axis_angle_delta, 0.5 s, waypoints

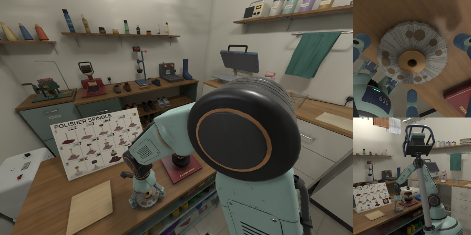R 350 137 39, 0 1 -100, 33 -94 -1, 120, tips 0 -68 147, 59 34 147, -59 34 147. Base. Camera 57 163 613, 72 -44 -54, -52 -85 0

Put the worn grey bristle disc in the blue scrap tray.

position: 0.0 0.0 -1.4; rotation: -0.62 -0.79 -0.01 0.5; gripper: 10.4; thumb: 0.0 0.6 0.0; index: -0.8 -0.5 0.0; middle: 0.8 -0.4 0.0
base: 0.0 0.0 0.0
